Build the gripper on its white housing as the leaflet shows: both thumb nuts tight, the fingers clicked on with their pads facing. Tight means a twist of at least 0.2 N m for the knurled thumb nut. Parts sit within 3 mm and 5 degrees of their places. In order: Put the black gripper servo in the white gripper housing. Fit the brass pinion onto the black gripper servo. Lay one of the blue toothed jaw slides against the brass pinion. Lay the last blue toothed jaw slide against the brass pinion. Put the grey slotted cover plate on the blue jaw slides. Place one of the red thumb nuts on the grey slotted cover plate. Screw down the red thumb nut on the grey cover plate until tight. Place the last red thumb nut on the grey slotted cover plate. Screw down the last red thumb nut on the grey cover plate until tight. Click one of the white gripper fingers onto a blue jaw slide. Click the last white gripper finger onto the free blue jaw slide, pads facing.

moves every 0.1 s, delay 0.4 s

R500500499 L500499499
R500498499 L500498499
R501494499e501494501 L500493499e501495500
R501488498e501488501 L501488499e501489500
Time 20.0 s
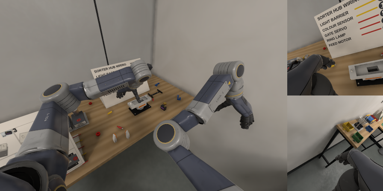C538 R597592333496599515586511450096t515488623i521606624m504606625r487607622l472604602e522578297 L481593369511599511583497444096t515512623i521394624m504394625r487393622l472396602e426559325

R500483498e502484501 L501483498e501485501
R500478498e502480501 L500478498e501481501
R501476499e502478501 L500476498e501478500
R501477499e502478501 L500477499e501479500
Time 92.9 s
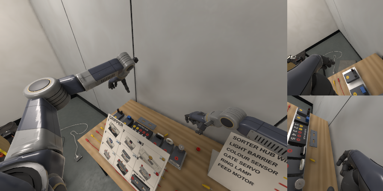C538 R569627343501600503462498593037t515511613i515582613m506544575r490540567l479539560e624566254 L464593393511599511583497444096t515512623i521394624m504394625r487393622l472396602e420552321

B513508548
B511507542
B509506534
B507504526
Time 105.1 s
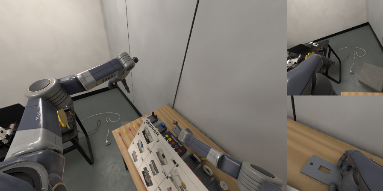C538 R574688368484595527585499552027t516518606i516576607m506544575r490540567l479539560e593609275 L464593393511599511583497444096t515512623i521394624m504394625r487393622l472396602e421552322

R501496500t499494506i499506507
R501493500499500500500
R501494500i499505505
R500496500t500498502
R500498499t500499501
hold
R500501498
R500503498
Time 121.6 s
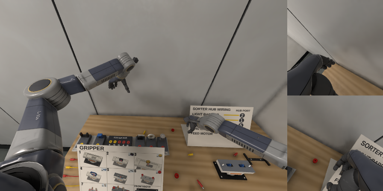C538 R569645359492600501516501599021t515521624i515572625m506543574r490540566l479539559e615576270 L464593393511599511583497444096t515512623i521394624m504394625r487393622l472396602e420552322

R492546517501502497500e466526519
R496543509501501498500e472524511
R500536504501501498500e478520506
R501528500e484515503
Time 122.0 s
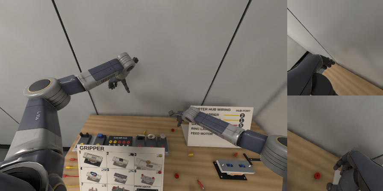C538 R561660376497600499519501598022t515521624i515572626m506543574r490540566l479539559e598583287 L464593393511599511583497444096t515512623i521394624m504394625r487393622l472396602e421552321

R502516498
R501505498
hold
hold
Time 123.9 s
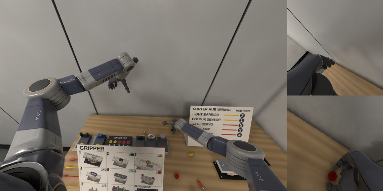C538 R560685379500600500519500598022t515521624i515572626m506543574r490540566l479539559e585597290 L464593393511599511583497444096t515512623i521394624m504394625r487393622l472396602e421552321

Rt500506500i501494500
Rt500502499i500496499
Rt500505498i501492498m500500499r500500499
Rt501510497i501491497m500500497r500500497l501500497
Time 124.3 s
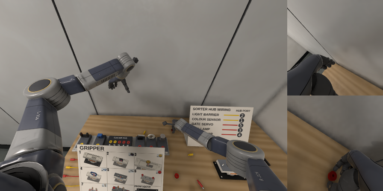C538 R560685379500600500519500598011t515529625i515567626m506543574r490540566l479539559e585597290 L464593393511599511583497444096t515512623i521394624m504394625r487393622l472396602e421552321

hold
Rm500500497r500500497
Rm500500497r500500497l501500498
Rm500500497l500500498
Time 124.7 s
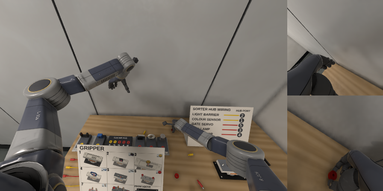C538 R560685379500600500519500598009t515530624i515565625m506543573r490540565l479539559e585597290 L464593393511599511583497444096t515512623i521394624m504394625r487393622l472396602e421552321

R500497498m500500497r500500497l500500498
R500489498m500500497r500500497l500500498
R500479496
R499468491m500500497r500501497l500501498e519483498
R497461485e523478496
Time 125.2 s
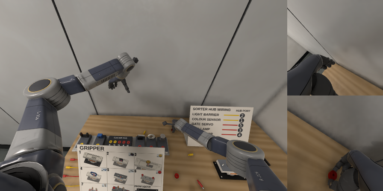C538 R560685379500600500519500598009t515530624i515565625m506543568r491540561l479539555e585597290 L464593393511599511583497444096t515512623i521394624m504394625r487393622l472396602e421552321

R496456479e525476493
R495454476m500501498r499501499l500501499
R495454476
R495456477e517478492
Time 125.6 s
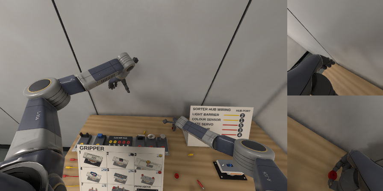C538 R559674377500600500519500598009t515530624i515565625m506544565r491540558l479540553e594589288 L464593393511599511583497444096t515512623i521394624m504394625r487393622l472396602e421552321

R496462479m500501500r500502499l500501499e513478494
R496467482e510481495
R497474486
R498482490
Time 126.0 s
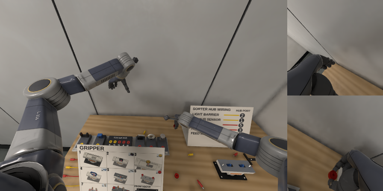C538 R557655367500600501520499598010t515530624i515565625m506544563r490541557l478541551e604580283 L464593393511599511583497444096t515512623i521394624m504394625r487393622l472396602e420552322

R499491494
hold
hold
hold
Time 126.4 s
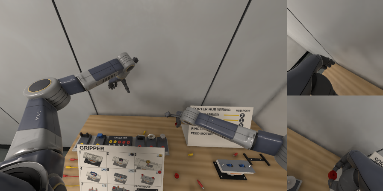C538 R556642360500600500520500598010t515530624i515565625m506545563r490543556l478542551e608573281 L464593393511599511583497444096t515512623i521394624m504394625r487393622l472396602e421552322

hold
R499499499
hold
hold
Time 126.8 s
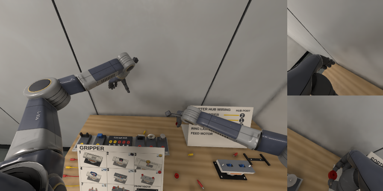C538 R556640360500600500519500598010t515530624i515565625m506545563r490543556l478542551e608573281 L464593393511599511583497444096t515512623i521394624m504394625r487393622l472396602e421552321

hold
B498498500
B493491501
B487481502
B480472504
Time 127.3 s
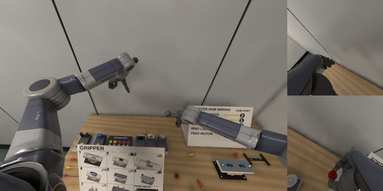C538 R555640360500600500519500598010t515530624i515565625m506545563r490543556l478542551e608573281 L464593393511599511583497444096t515512623i521394624m504394625r487393622l472396602e421552322

B474464504
B469458505
B465453506
B463450506
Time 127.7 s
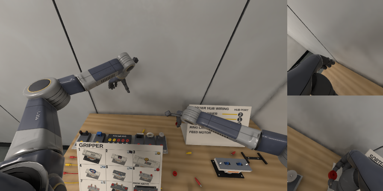C538 R556640359500600499520501598010t515530624i515565625m506545563r490543556l478542551e610573278 L464594392511599511583497444096t515512623i521394624m504394625r487393622l472396602e422552320

B463449506
B464450506
R500500500 B466453506
B469458505
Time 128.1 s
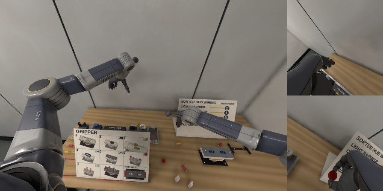C538 R556640360500600500519500598010t515530624i515565625m506545563r490543556l478542551e608573281 L464593393511599511583497444096t515512623i521394624m504394625r487393622l472396602e421552322

B473464504
B479472504
B486481503
B493490501
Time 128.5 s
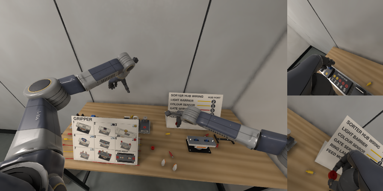C537 R555640360500600500519500598010t515530624i515565625m506545563r490543556l478542551e607573282 L463593394511599511583497444096t515512623i521394624m504394625r487393622l472396602e420553322

hold
hold
hold
hold
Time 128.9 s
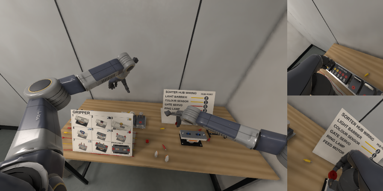C537 R555640361500600500519500598010t515530624i515565625m506545563r490543556l478542551e606573283 L463593394511599511583497444096t515512623i521394624m504394625r487393622l472396602e420553323

hold
hold
hold
hold
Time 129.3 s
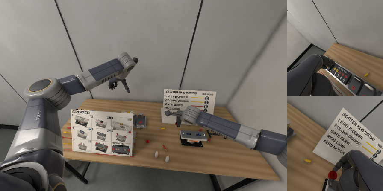C538 R555640360500600500519500598010t515530624i515565625m506545563r490543556l478542551e608573280 L464594393511599511583497444096t515512623i521394624m504394625r487393622l472396602e421552321

hold
R501500499
R512501497500498500500
R524504496500496500500
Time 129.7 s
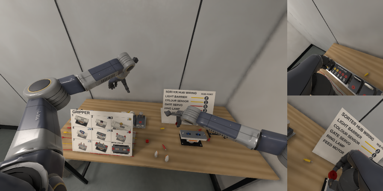C538 R555640360500600500519500598010t515530624i515565625m506545563r490543556l478542551e608573281 L464593393511599511583497444096t515512623i521394624m504394625r487393622l472396602e420552322

R538508496500494500500e518502477
R549510495500493500500e520499473
R554511495500492500500e519500471
R556512495501492501500e516500473
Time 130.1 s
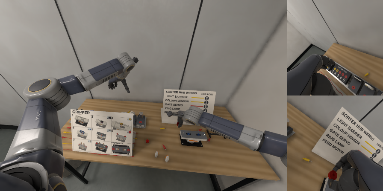C538 R561641359500600500516500599010t515530624i515565625m506545563r490543556l478542551e611574277 L464593393511599511583497444096t515512623i521394624m504394625r487393622l472396602e421552321

R556514495501492501500
R554515495500491500500
R546518495500492499500
R536520496501494499500
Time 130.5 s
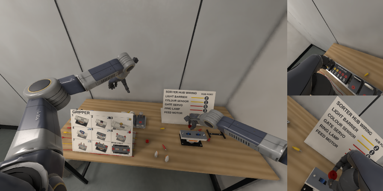C538 R583647358500600500505500600010t515530624i515565625m506545563r490543556l478542551e619573265 L464593393511599511583497444096t515512623i521394624m504394625r487393622l472396602e420553322

R521521497
R509518498500498500500
R502510499e497506504
R500503499
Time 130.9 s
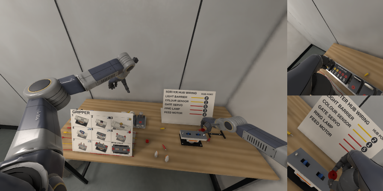C538 R604655356500600500494500600010t515530624i515565625m506545563r490543556l478542551e621579257 L464593393511599511583497444096t515512623i521394624m504394625r487393622l472396602e420552322

hold
hold
hold
hold
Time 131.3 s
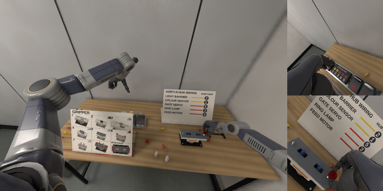C538 R607660356499600500492500600010t515530624i515565625m506545563r490543556l478542551e620583257 L464593393511599511583497444096t515512623i521394624m504394625r487393622l472396602e420552322

R499501500
R499503500
R498504500
R499505499t502509498
R499505498
R499504498
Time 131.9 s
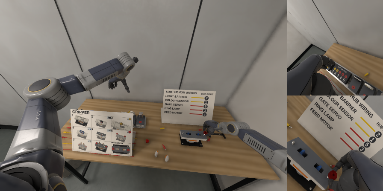C538 R607661356500600500492500600010t515530624i515565625m506545563r490543556l478542551e620583257 L464593393511599511583497444096t515512623i521394624m504394625r487393622l472396602e420552322

R500502499
hold
hold
hold
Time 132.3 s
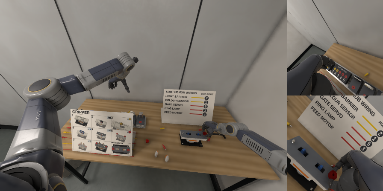C538 R607663356500600500492500600010t516531624i515565625m506545563r490543556l478542551e620585257 L464593393511599511583497444096t515512623i521394624m504394625r487393622l472396602e420552322

hold
hold
R498498499
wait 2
Rt500506499i501494499
Rt500502500i500498500
